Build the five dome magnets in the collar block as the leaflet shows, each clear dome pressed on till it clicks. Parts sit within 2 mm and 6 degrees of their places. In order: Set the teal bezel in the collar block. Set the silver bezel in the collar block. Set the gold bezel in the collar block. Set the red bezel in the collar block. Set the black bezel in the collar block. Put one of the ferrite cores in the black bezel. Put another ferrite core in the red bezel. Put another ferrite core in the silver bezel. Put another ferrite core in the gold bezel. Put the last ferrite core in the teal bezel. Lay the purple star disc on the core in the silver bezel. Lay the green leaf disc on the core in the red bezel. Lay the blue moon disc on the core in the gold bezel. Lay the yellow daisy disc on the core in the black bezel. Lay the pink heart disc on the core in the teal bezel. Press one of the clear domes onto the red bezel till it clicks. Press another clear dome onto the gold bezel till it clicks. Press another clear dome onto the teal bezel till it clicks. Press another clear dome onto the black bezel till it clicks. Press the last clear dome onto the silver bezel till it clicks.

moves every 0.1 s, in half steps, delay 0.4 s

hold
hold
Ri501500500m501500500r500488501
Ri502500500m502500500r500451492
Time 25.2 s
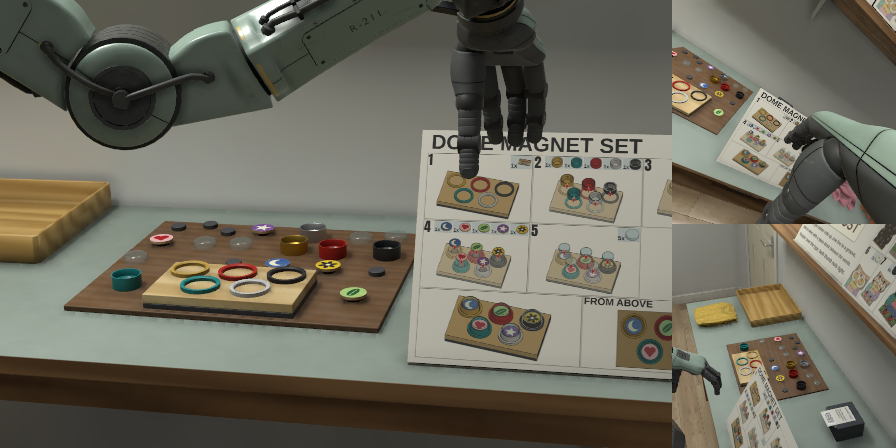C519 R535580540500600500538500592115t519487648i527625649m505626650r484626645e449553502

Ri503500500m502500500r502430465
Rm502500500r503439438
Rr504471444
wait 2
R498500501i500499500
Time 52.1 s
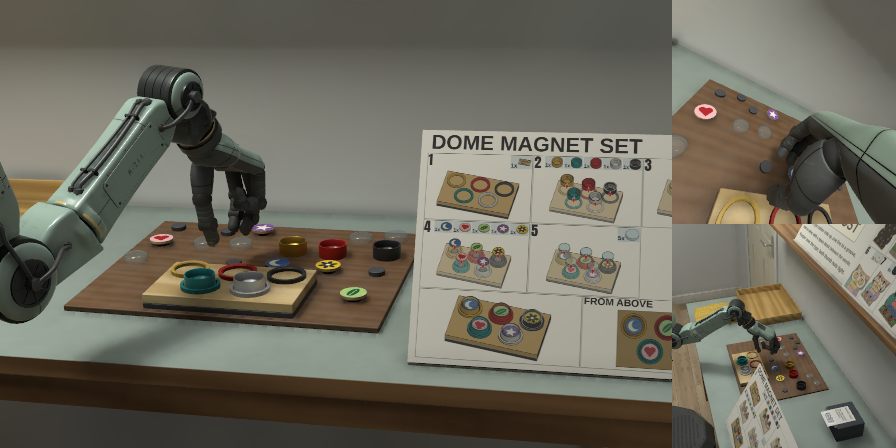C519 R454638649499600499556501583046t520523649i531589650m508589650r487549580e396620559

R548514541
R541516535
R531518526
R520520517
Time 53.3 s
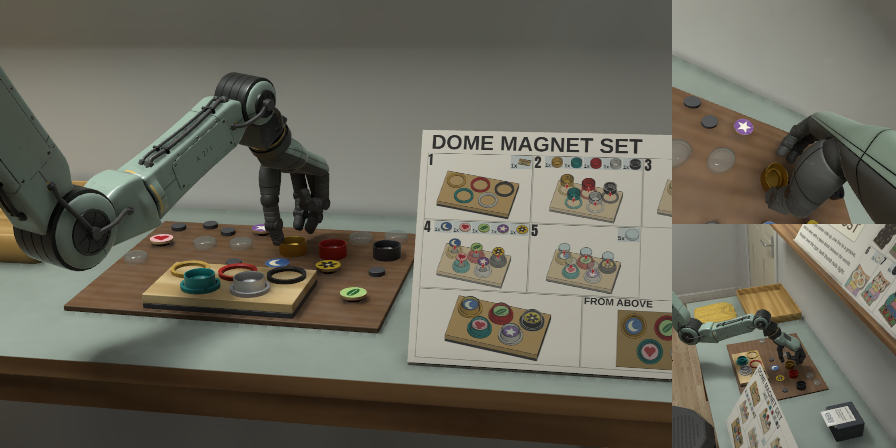C519 R476645668499600500556500583051t520521649i531591650m508591650r487549580e412611576

R500518500i500495500m500495500
R500512500t500505500i500495500m500495500
Rt500498500i500495500m500495500
Ri500495500m500499500
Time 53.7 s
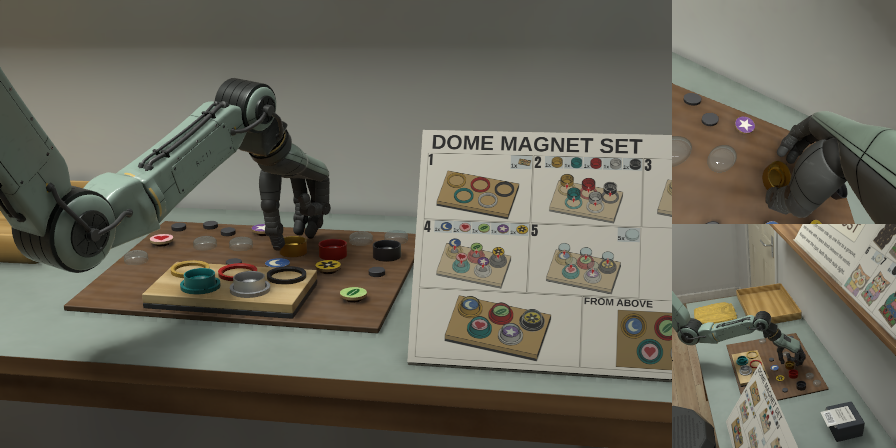C519 R476648668500600500556500583048t520523649i531590650m508590650r487549580e412611575

Ri500495500
Ri500494500
Rt500505499i499498499m500497499
R499498498t501510499i499498499m500495499r500500497
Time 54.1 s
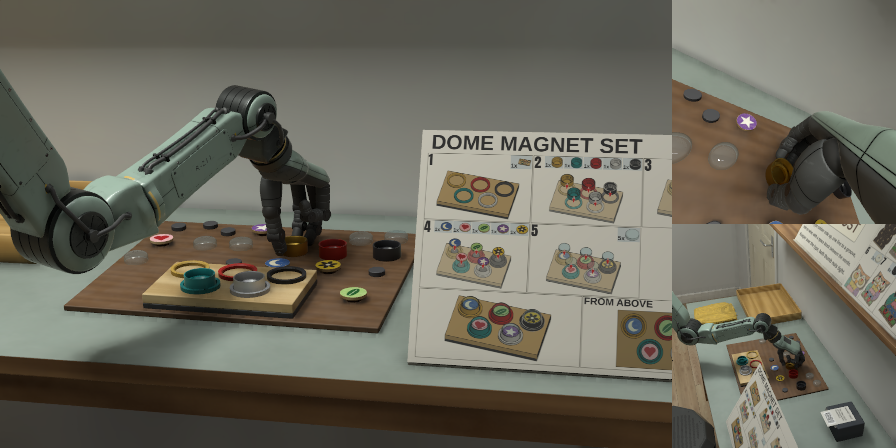C519 R476650668500600500556500583040t520525649i531583650m508585650r487549580e411611575

R497488499t501511499m500495499
R494474496t501510499i500496499m500496499r500500496
R476462480t500510498i499494498m500494498r500500497
R456458462t500512498i499493499r500500497
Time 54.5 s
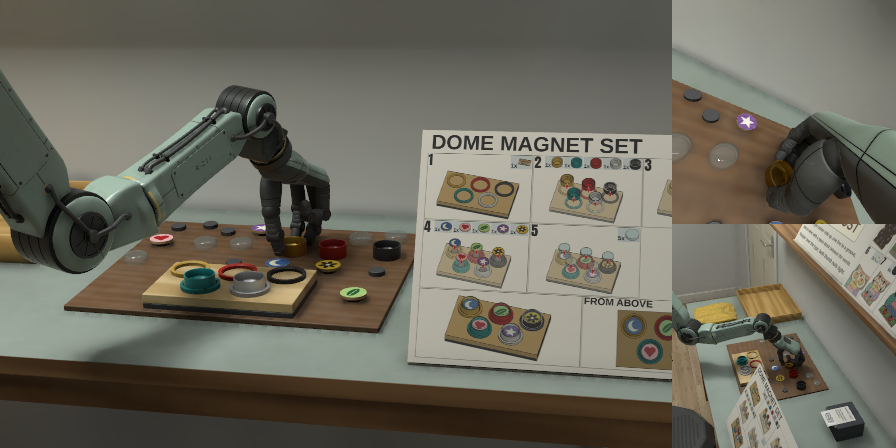C519 R476650668500600500556500583039t519524649i531580650m508584650r487549580e411611575

R439464450i499493499m499493498r500500497
R430474443t501515497m499493498r500501497
R426484438t501517497i499492498m500492498r500501497
R425492436t501518496m500492497r500501497
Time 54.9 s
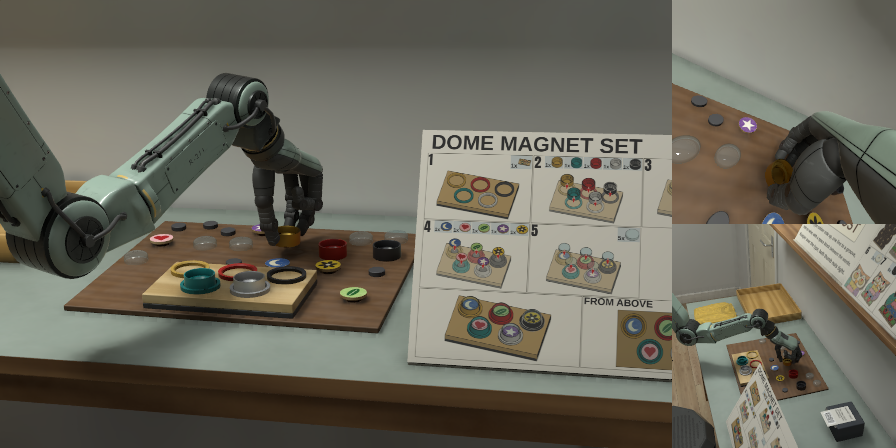C519 R473643664500600500556500583037t520526649i531581650m508583650r487549575e410612573

R424498439r500501497
R427504442t501517496m500491497r500501497
R439508450
R452512459
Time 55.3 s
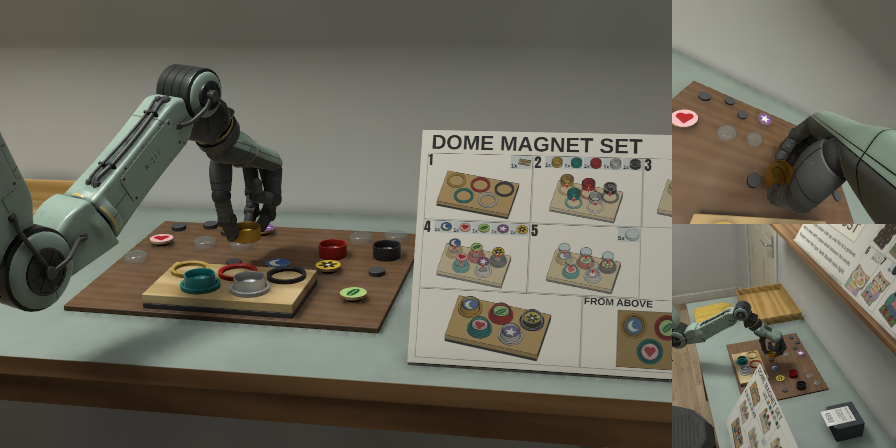C519 R457638652500600501557499582036t519527649i531580650m508583650r487550571e400618563

R469514474
R484512487t501514497i499493498m500493498r500501499
R493508494t501512497i499494498m500494498
Rt501511498
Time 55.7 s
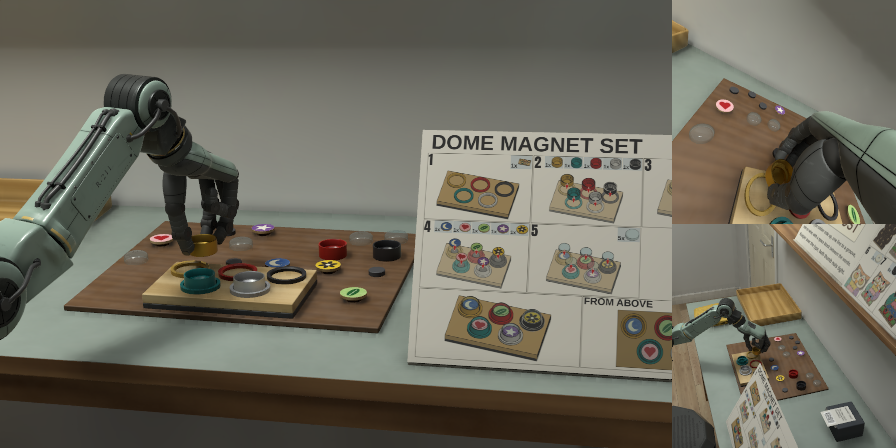C519 R443639640500600501557499582036t519527649i531580650m508583649r486551568e389622550

Rt501512498i499495499
hold
hold
R501506502
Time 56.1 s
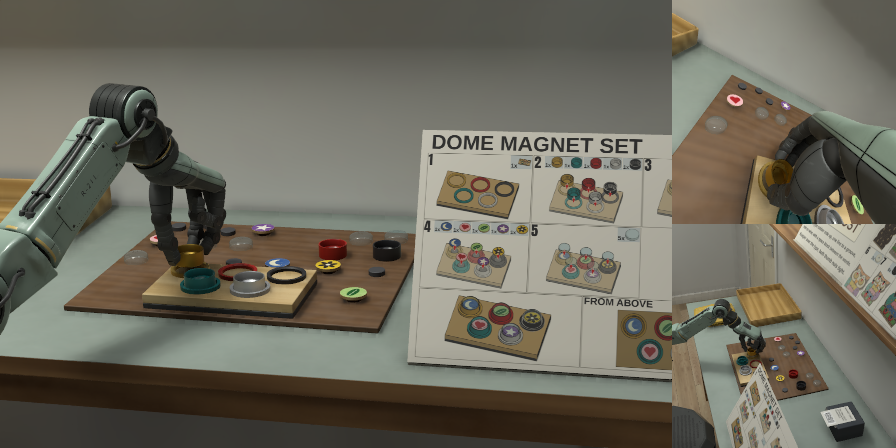C519 R439641637500600500556500583036t519526648i531580650m508583649r486552567e386623545

R501510502
R500514500
R499514498
R500510500499500498500
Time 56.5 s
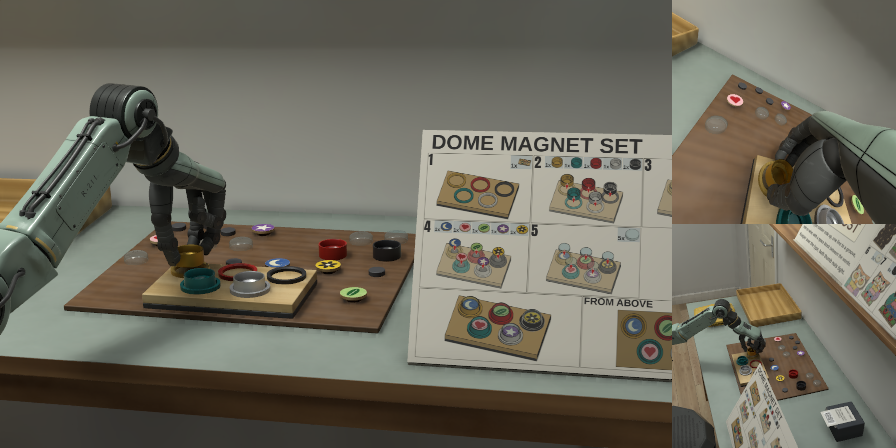C519 R439641637500600500556500583036t520526649i531581650m508583649r486552567e386623545

R499504503
R500504500t501513497
R504502498t500511498m500495499
Rt500504500i500498500m500498500
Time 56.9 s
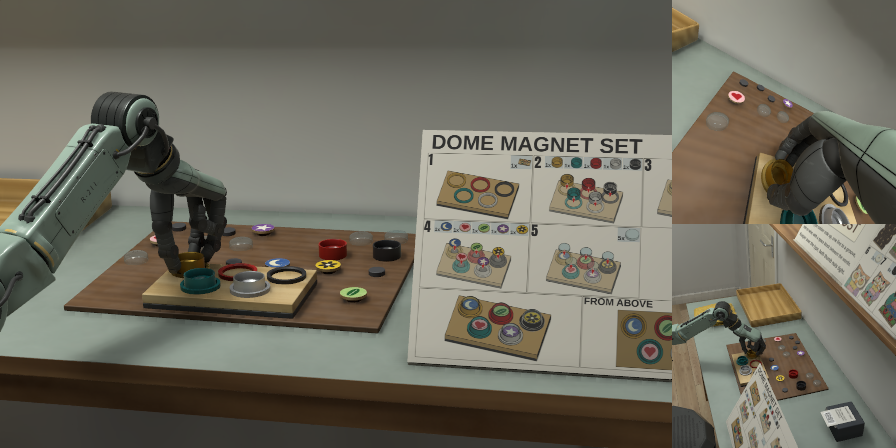C519 R439644637500600500556500583036t520526649i531580650m508583649r486552567e385623544

R500502500t500499500i500500499m500501500
Ri500501500
Rt500499500m500502500
Ri500502500
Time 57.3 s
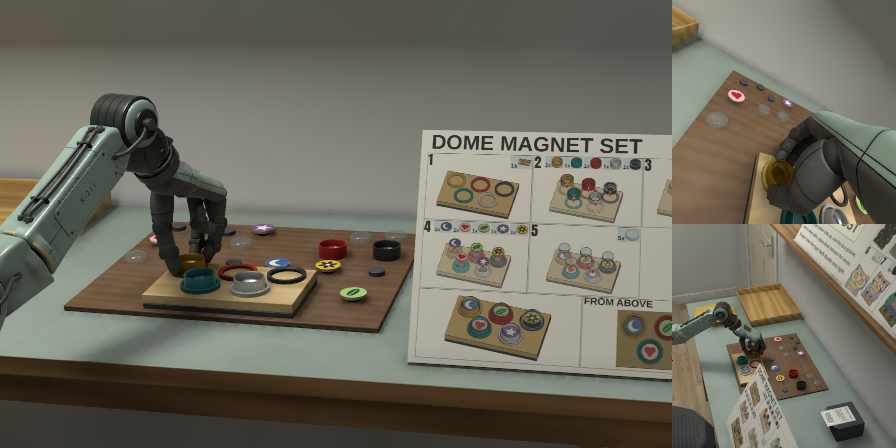C519 R440644637501600500556500583036t519526648i531580650m508583649r486552567e385623544

Rt500498500i500503500m500504501
Rt500497500i500503500m500506501
Rm500506501
R500500500t500499500
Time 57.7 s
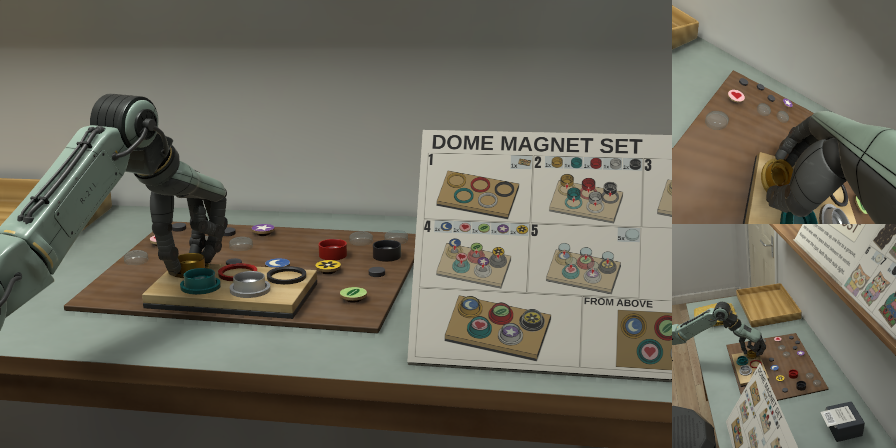C519 R440644637501600500556500583040t519523649i531582650m508583649r486552567e385623544

R500488500t500498500i500505500m500505500r500499504
R503476501t500499500i500506500m500502500r500497507
R519472509t501500500r500497509
R538474518t500501500i500503500r500498508
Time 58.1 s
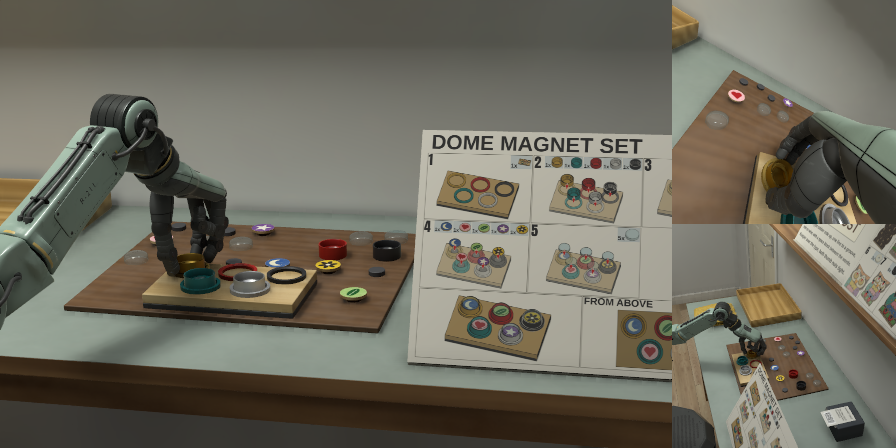C519 R440644637500600500556500583047t519521649i531585650m508588650r486552567e385623544

R563482532
R583488541500498500500r500500503
R591492544
R591498546r500500501
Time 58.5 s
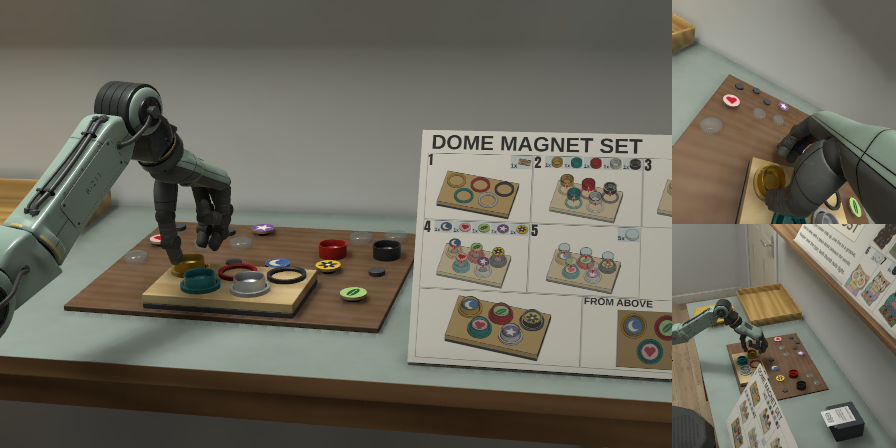C519 R443639638501600500556500583051t519520649i531590650m508591650r487549575e387623546

R593502545
R593504545502498499500
R591510544
R587516541
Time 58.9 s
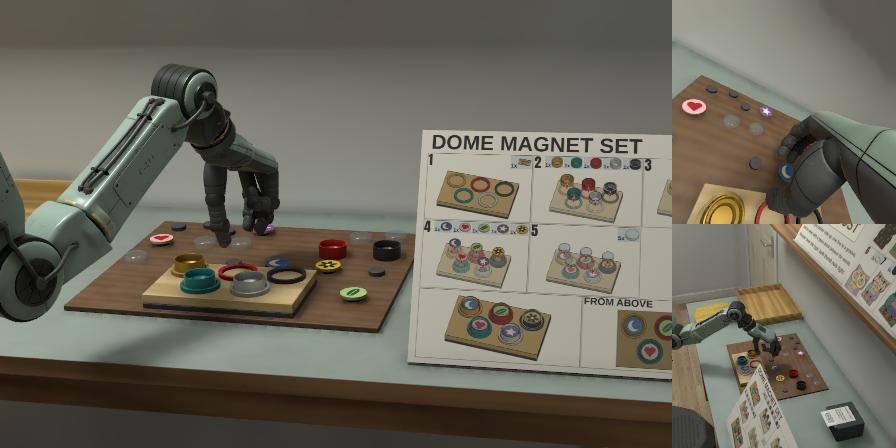C519 R461637647500600499556501583051t519521649i531591650m508591650r487548579e398620559

R574522536
R556524528
R533524516
R514520507
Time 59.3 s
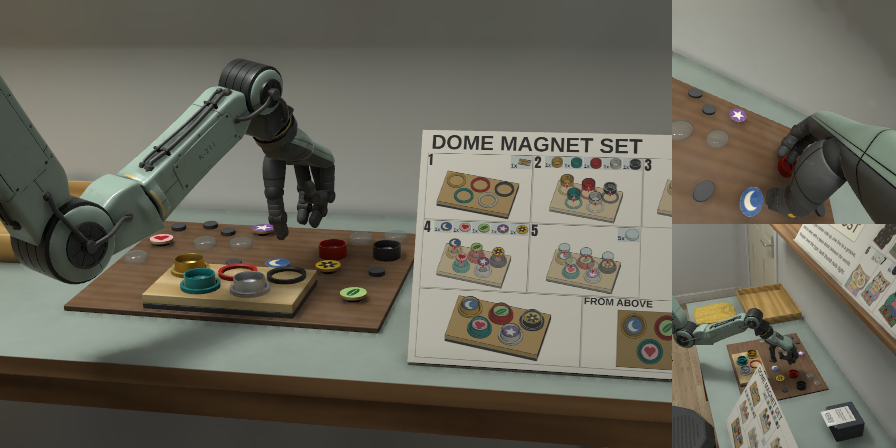C519 R481639657499600499555501584051t519521649i531591650m508591650r487548579e412613570

hold
hold
hold
R501510502
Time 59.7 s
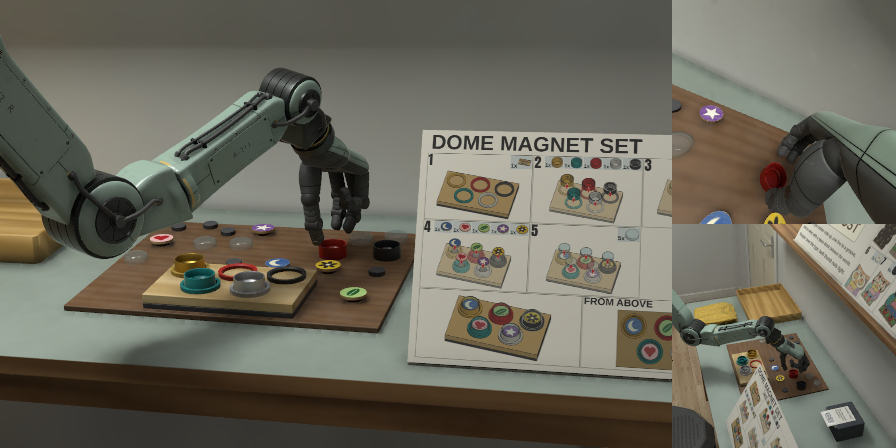C519 R492644662499600499555501584051t519521649i531591650m508591650r487548579e421607576

R501520502t500502500i500498500m500498500
R498522501t500505500i500495500m500495500
R498520501t500505500
Rt500505500i500495500m500495500
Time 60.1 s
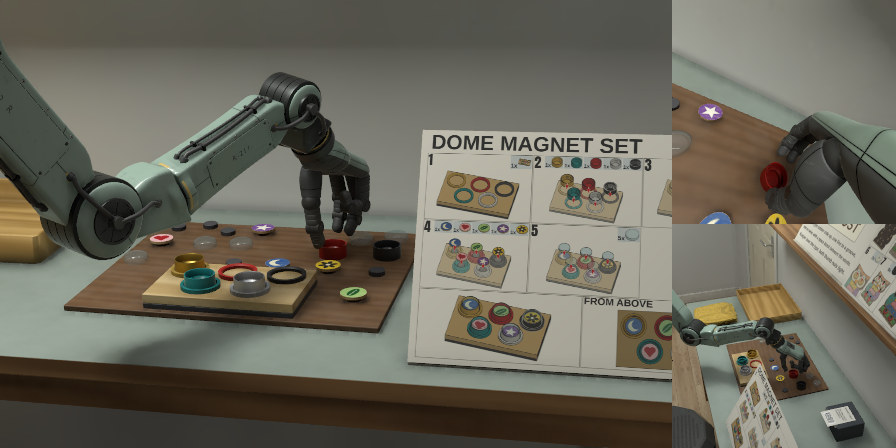C519 R492645662500600500555500584051t519521649i531591650m508591650r487548579e420607576

R499504498t500504500i500495500m500495500
Rt500501500i500495500m500495500
Rt500499500i500495500m500501500
R500500500i500495500m500501500
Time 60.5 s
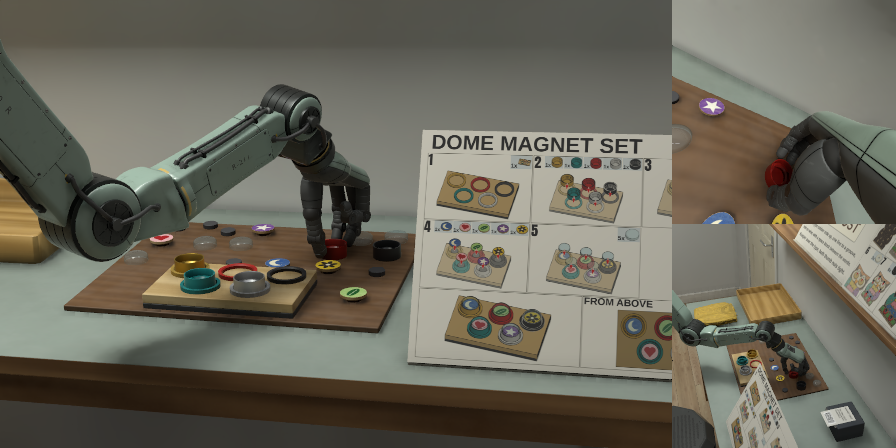C519 R492650663500600500555500584043t519525649i531587650m508586650r487548579e420608575

Rt500504499i500499500m500498499
R500498500t501511498i499497499m500494499r500500498
R499488498r500500496
R494476496500498500500i499496499m500495499
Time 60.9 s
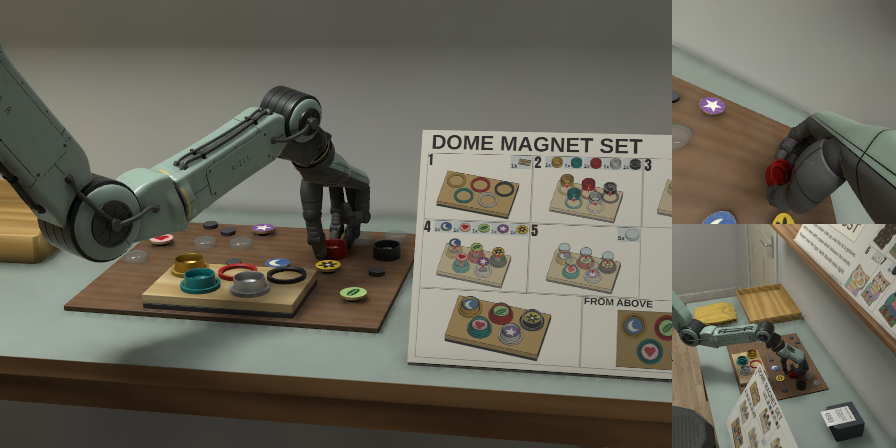C519 R492650663500600500555500584039t519525649i531582650m508584650r487548579e420608575

R477464482500496500500t501511498i499495499m500494498r500500496
R459458465500492500500t501513498i499494499m500493498r500500497
R444462450500490500500t501514497i499494498r500500497
R434472441500488500500t501516497i499493498m500492497r500501497
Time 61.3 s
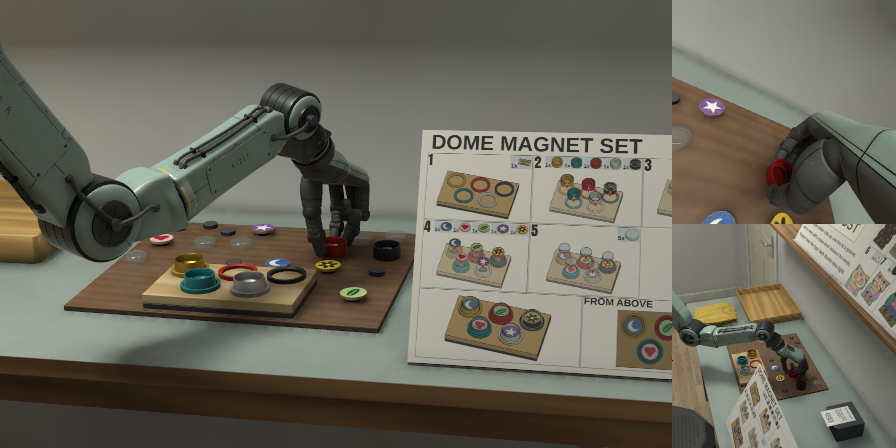C519 R492648662500600500555500584037t520527649i531582650m508584650r487548577e420608575

R430484438498488501500t501517496i499492498m499491497r500501497
R430492438499488503500t501518496r500501497
R428498439499486503500r500501497
R431502440499488503500m500491497
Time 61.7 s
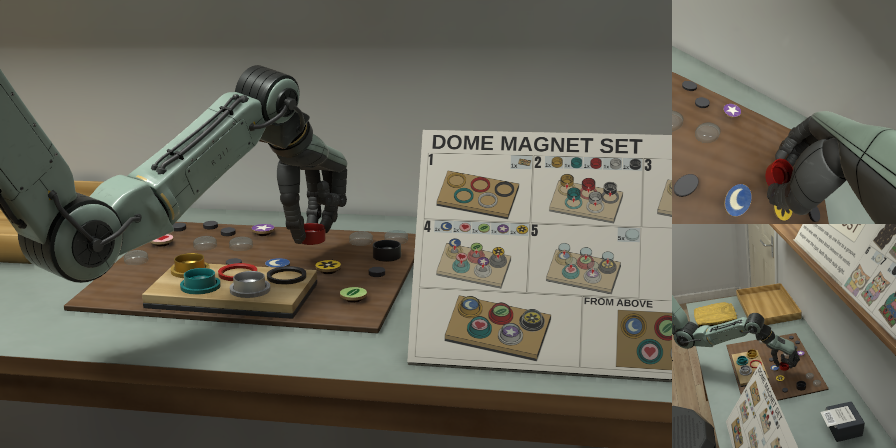C519 R482640654501600501549499587036t520527649i530581650m508584650r487548573e415612570

R444508450499490503500
R457512460496492502500r500502499
R472512475
R485512489499496503500
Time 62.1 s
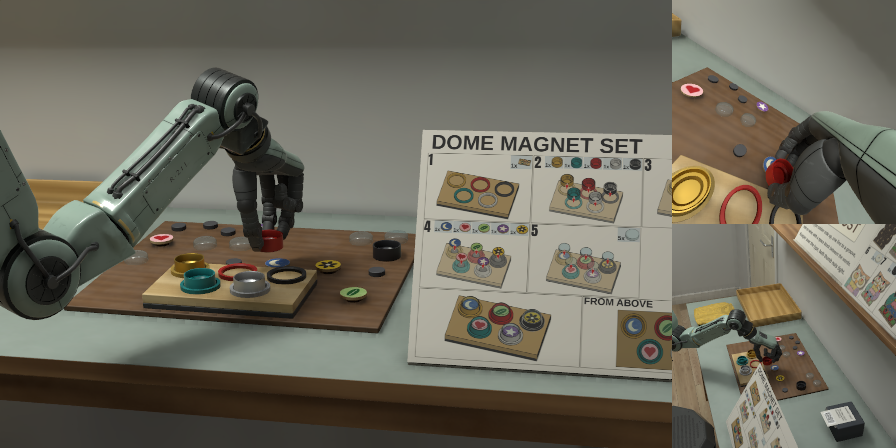C519 R466638640501600501541499591036t520528648i531581650m507583650r487550569e404619559

R494508496
hold
hold
hold
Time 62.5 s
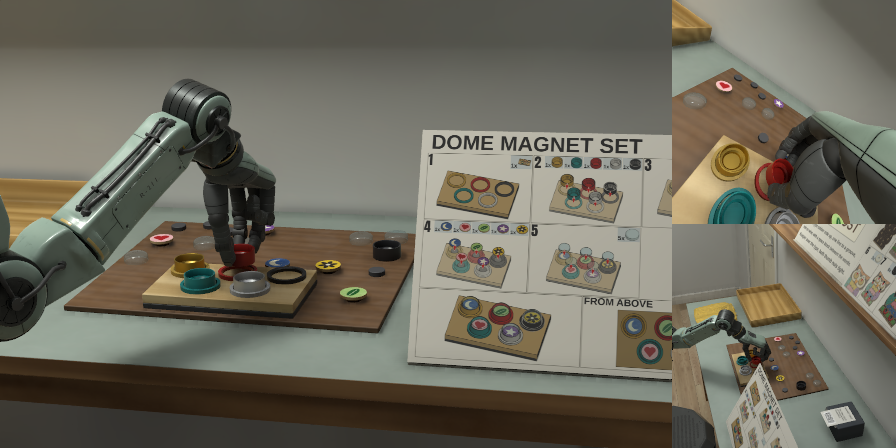C519 R458640633501600500537500593036t520528648i531581650m508583650r486552568e395622551

R499504498
R499510498
R499514498
R500514500
R498510501
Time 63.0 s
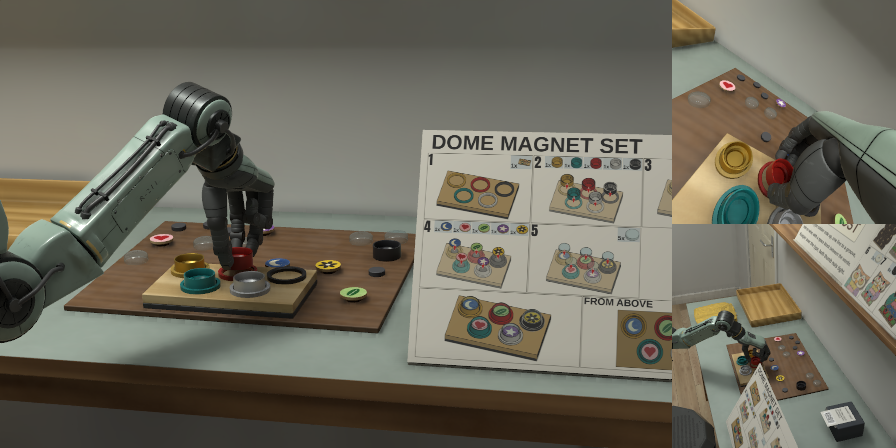C519 R457641632500600500536500593036t520528648i531581650m508583650r486552567e395622550

hold
R500502500
R504502498t500513498i499494499m500493498
R502502499t500504499i500498499m500498499
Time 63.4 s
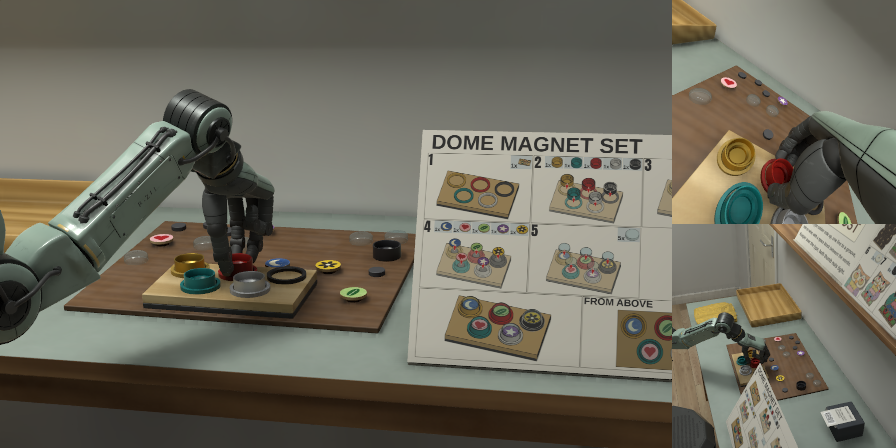C519 R457644632500600500536500593036t520528648i531581650m508583650r486552567e394622549

Rt500499500i500501500m500501500
hold
Ri500501500m500501501
Rt500500499i500501500m500502501
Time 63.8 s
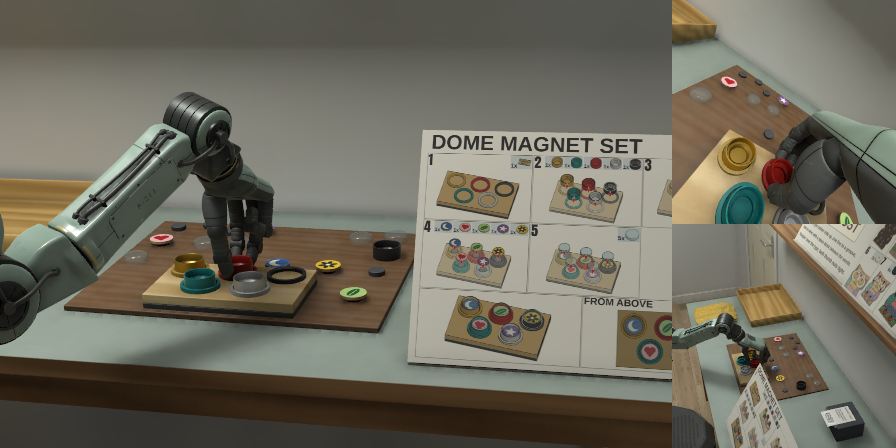C519 R457644632500600500536500593036t520527648i531581650m508583650r486552568e394622549

Rt500498500i500503500m500504501
Rt500497500i500504500m500506500
R500500500t500498500i500502500m500505500
R498488501t500496500i500506500m500508500r500499503
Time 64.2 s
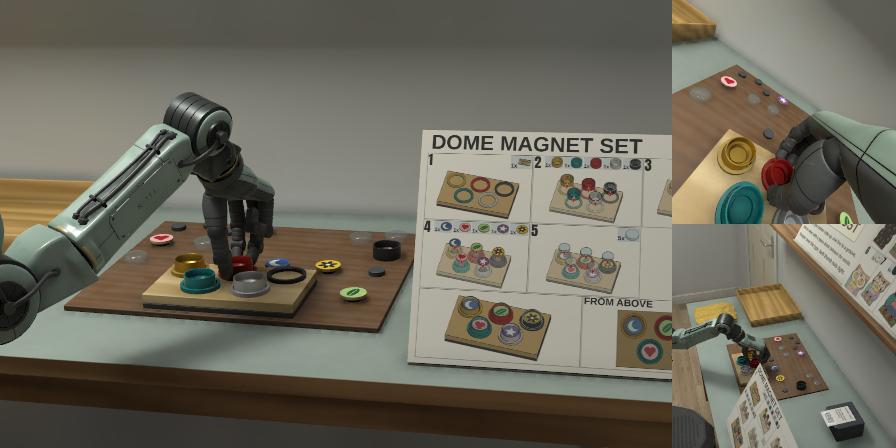C519 R457644632500600500536500593039t520525649i531582650m508584649r486552567e394622549

R503476503t500498500m500504500r500499506
R522472510m500502500r500499506
R544474521r500499506
R569480534r500498505
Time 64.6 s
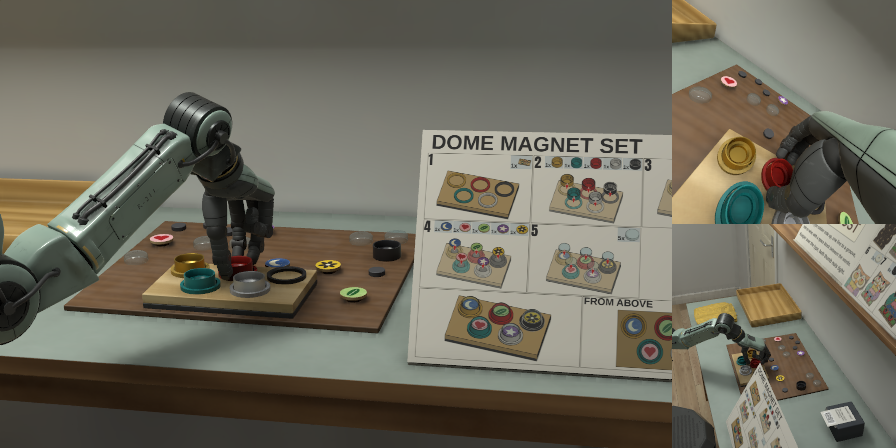C519 R457644632500600500536500593044t519523648i531586650m508587649r486552567e394622549

R588488543r500498505
R597494548
R597496548
R596500546r500500501
